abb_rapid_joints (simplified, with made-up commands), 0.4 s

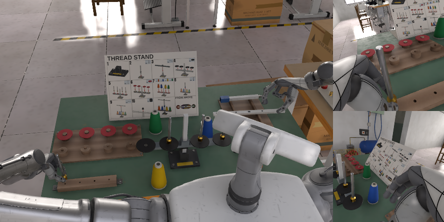R joints 72 95 -64 115 133 -43 -2, 562 -293 243, -17 45 -88, 82 56 14, 44, tips 14 21 134, 26 81 135, 7 81 136, -11 43 71. L joints 19 112 -48 118 130 -13 -3, 478 498 65, 2 -42 -91, -100 1 -2, 6, tips 16 -34 134, 17 -66 135, 7 -47 73, -11 -44 65. Torso joints 560. Base. Camera -358 210 1028, 76 -9 -64, -12 -99 -1
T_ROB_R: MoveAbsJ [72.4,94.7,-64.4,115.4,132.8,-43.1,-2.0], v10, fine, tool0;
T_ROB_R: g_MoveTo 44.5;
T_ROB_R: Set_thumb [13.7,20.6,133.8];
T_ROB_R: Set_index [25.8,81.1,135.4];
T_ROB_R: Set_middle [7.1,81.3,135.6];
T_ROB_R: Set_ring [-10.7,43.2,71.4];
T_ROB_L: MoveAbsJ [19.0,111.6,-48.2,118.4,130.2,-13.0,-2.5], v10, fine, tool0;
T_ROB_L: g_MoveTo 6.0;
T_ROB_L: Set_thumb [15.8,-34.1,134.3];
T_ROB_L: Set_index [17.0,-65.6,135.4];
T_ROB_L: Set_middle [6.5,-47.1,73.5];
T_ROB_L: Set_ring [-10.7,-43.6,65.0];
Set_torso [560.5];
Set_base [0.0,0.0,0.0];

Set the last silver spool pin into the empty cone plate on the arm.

T_ROB_R: MoveAbsJ [72.4,94.7,-64.4,115.4,132.7,-43.1,-1.9], v10, fine, tool0;
T_ROB_R: g_MoveTo 44.7;
T_ROB_R: Set_thumb [13.5,20.7,133.8];
T_ROB_R: Set_ring [-10.5,44.0,70.8];
T_ROB_L: MoveAbsJ [20.2,111.4,-39.5,126.8,109.2,-18.9,20.7], v300, fine, tool0;
T_ROB_L: g_MoveTo 0.0;
T_ROB_L: Set_thumb [16.3,-41.4,132.3];
T_ROB_L: Set_index [17.9,-59.2,133.3];
T_ROB_L: Set_middle [6.5,-47.6,71.4];
T_ROB_L: Set_ring [-10.8,-45.2,63.0];
Set_base [-0.1,0.1,0.0];
